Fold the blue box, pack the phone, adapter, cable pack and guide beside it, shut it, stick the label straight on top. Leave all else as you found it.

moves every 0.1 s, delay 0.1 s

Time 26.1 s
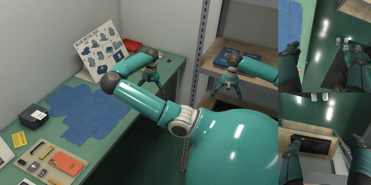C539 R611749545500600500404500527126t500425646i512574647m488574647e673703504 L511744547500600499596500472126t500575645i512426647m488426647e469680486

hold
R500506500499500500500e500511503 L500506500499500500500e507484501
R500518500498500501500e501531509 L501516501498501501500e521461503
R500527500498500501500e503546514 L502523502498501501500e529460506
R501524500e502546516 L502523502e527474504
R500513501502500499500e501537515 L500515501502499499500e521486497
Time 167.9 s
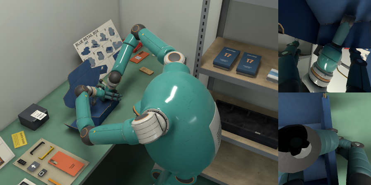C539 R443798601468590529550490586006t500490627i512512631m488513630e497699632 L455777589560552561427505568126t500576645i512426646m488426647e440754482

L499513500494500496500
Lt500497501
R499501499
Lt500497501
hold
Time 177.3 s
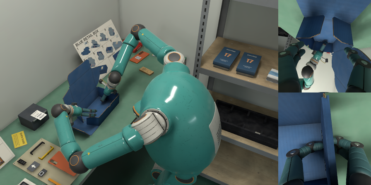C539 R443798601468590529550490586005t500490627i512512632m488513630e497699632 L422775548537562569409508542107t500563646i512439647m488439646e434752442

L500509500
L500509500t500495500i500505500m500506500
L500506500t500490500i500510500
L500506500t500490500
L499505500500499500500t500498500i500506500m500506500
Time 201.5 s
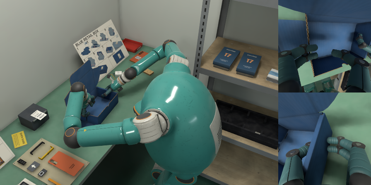C539 R439792602423563490514532594009t500487630i512514631m488513629e544732646 L427782557510593536545463581032t500525629i512476631m488476631e427736463

hold
hold
R494515500501498506500 Lm500497501
R494515500502498507500e510530492
R493514499502498508500e514537489
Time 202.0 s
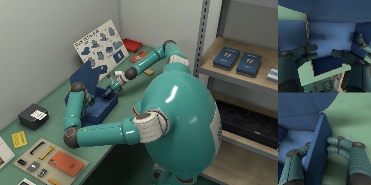C539 R439792602422562491514531594009t500487630i512514631m488513629e544733646 L427782557511593536545463581032t500525629i512476631m488476631e427736463

R494514500503498509500e516539487
hold
hold
Li500498502m500497502
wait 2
R496512500501499505500t500503498i500495498m500497499
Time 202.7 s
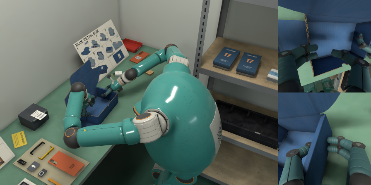C539 R438792602421561491513530594010t500487630i512514631m488514629e547739644 L427782557510593536545463581032t500525629i512477631m488476631e427736463

R497508500501499503500t500501500i500499500m500499500e507516494
R498503500500499502500t500498500i500501500m500502500e507513495 Li500497501
R499499500500500501500t500497500i500503500m500503500
R500496500501501495500t500496500i500504500m500504500 Li500496501m500498501
R502494499501502489500t500491499i500508499m500508500
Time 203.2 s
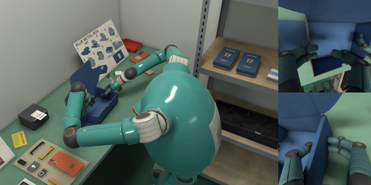C539 R438791602423563492514530594014t500485630i512516632m488516629e547740644 L427782557511593536545464582032t500525629i512477631m488475631e427735463

R504494499503505486500t500490500i500508500m500508501
R505496498505509484500i500506499m500506501 Lm500499501
R505496498507510484500t500496500
R505496498509510485500
R504497498510509486500e463500494 Li500496502
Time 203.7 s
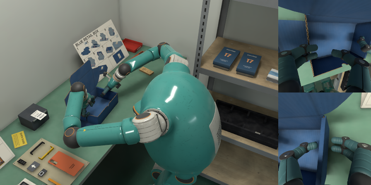C539 R441788601443582507533515593032t500475630i512524631m488524630e535736644 L427782557510593536545464581032t500525629i512476630m488475631e427735462

R503498498509508488500e465498493 Lm500499501
R501499500506505492500
hold
Lm500499500
hold
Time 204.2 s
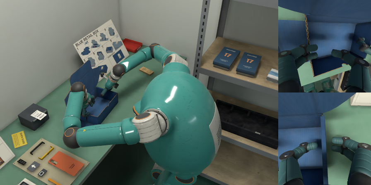C539 R443787601456587521543500590032t500475630i512524630m488524630e522736641 L427782557510593536545464581032t500525629i512476630m488476631e427735462

hold
Lm500500501
Lm500500501
R500502500 Lm500500501
Lm500499500
Lm500499500
R500501500
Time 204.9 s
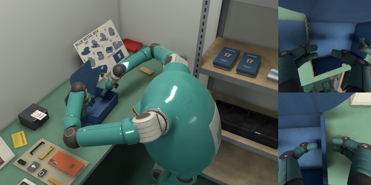C539 R443787601456587521543500590032t500475630i512524630m488524630e522736641 L427782557510593536545464581032t500525629i512476630m488476631e427735462

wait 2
Rt500493501i500507500m500508500 L500501502
Rt500489505i500513507m500513507 L501495504
Rt500487508 L501486505i500497502
Ri500509507m500509507 L501477502t500504500i500496500m500496500
R502502497499501497500 L499474495t500508501i500494499m500492500
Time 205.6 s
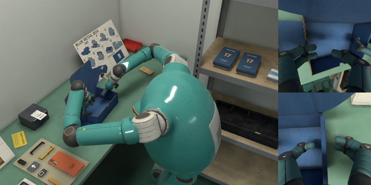C539 R443787601456588521543500590052t500465634i512534636m488534636e522736642 L427779558511593536545463581034t500525629i512473632m488475631e426734464

R505504494499501494500 L495476488t500508500i500495498
R505506493499501492500 L490484480495500500500t500505500
R504506493499500492500 L487492473491499501500i500499499
R504506494498500492500 L486496470489498502500
R504506494498501492500 L485498467489498502500
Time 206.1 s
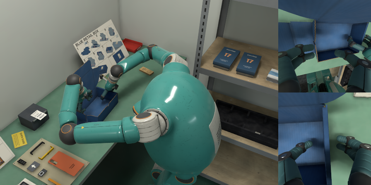C539 R445789598466592520544497590060t500461638i512538639m488538639e518737640 L423769550510595530545469584048t500533629i512468631m488468631e424727460

R502506494498501492500 L484500466489498502500
R501507494497500491500 L484503467490498501500
R501507495496500492500 L484508468
R501506495496500492500 L484514469500500499500
R500505495497500493500 L487515474503500499500
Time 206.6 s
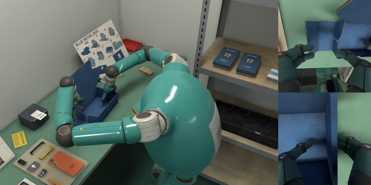C539 R446793595480597515544495590060t500461638i512538639m488538639e513739637 L414770532507599514542484589048t500533629i512468631m488468631e423722451

R499505497498500495500 L491513480503500499500
R500509499 L495507490
R501512500499500499500 L499503497
R501510500
hold
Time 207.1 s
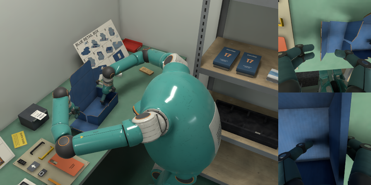C539 R446796593487599511543496590059t500462637i512538639m488538639e511740636 L410775523508598518542481588048t500533629i512468631m488468631e425725441

L499500501
Rt500497502
Rt500496503
hold
Rt500495504
hold
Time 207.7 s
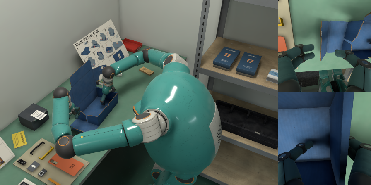C539 R446796593487599510543497590058t500463636i512538639m488538639e511740636 L411775523508598517542481589048t500533629i512468631m488468631e425725441

Rt500494503 L499500501
R502508502t500494503
hold
Rt500494503 L499500501
Rt500493503
hold
L500508502
L502521505500501499500
L504533508501501499500
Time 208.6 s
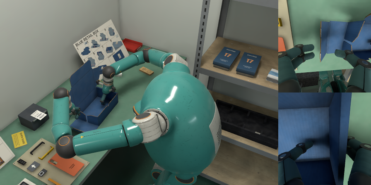C539 R446796593487599510543497590059t500462637i512538639m488538639e511740636 L411777524508598517542481588048t500533629i512468631m488468631e425726442

L505540512502501499500
L506540514503500499500
L507535515503500499500
Rt500494503 L507523516502500499500
L508508518
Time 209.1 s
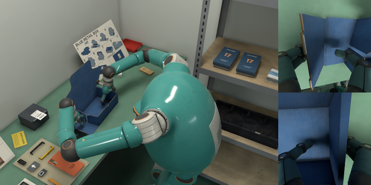C539 R446796593487599509543497590059t500462637i512538639m488538639e511740636 L415797531511597521543476587048t500533629i512468631m488468631e427737446

L506496515501500501500
L503490508503500502500
L502486505505500503500i500501500
L501484505506500504500m500502499
L502480508508501505500i500502500
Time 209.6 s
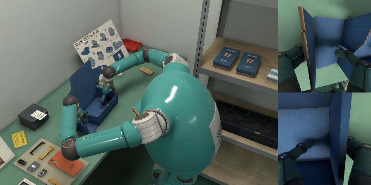C539 R446796593487599510543497590059t500462637i512538639m488538639e511740636 L417793536507596526544473586049t500533630i512466631m488467631e427737448

L504477511510501506500
L505476515509501507500i500503500
Rt500493502 L507477520507500507500
L509480525504500507500m500504500
L510484528501500505500
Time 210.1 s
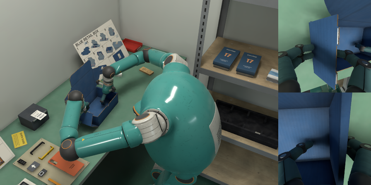C539 R446796593487599510543497590059t500462637i512538639m488538639e511740636 L419780543496592540548467581049t500533630i512468631m488466630e426735446

L508491522500500503500i500500499
L503498511i500499500m500504501
L500501503i500499500
Lm500502501
Rt500494503 L499502501m500501501
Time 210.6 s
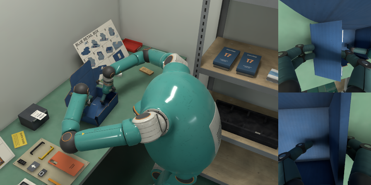C539 R446796594487599510543497590060t500462636i512538639m488538639e511740636 L422776550492591540550469581047t500533630i512468631m488470630e425733453

Lm500500501
hold
L497502496501500498500m500499501
Rt500494503 L493501487503501496500
L490505480503501496500m500499501
L489511477500500498500
L494502481499500498500t500499501i500501500
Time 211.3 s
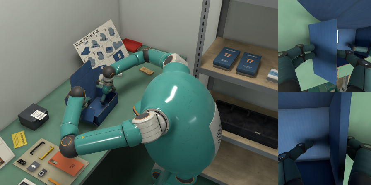C539 R446796593487599510543497590059t500462637i512538639m488538639e511740636 L420777545496590543549464580048t500533630i512468631m488468631e426734447

L501479488500500497500t500496500i500503499m500503499
L499468484502501497500i500504499
L489476472503501497500t500496499m500503499
L482496464504501497500i500501500
L481516465507502496500t500501500
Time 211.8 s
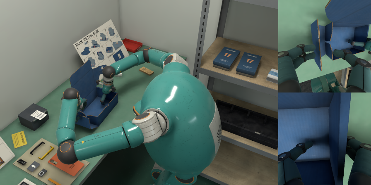C539 R446796594487599509543497590060t500462637i512538639m488538639e511740636 L417769534500590544548461579041t500530630i512471630m488471630e427729435

L485529473508503496500t500501500i500499501
L491535485508502496500
L495529494506501497500
L498514499503501498500
hold
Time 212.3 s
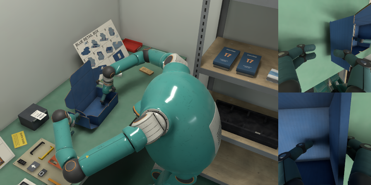C539 R446796593487599509543497590059t500462637i512538639m488538639e512740636 L411781522508583556547448571041t500530629i512471631m488471630e434737421

hold
hold
L502517507508502496500
L505530514515503493500
Rt500495502 L507521517514503495500
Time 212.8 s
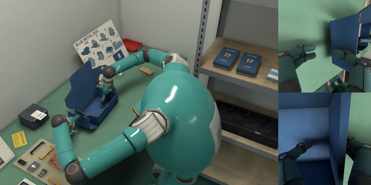C539 R446796593487599510543497590059t500462637i512538639m488538639e511740636 L412787524513577563546439565041t500530629i512471631m488471630e436741421

L507501520511502499500
L508491523507501502500
L508489524504501503500
L508490525502500504500t500501500
L509492525500499505500
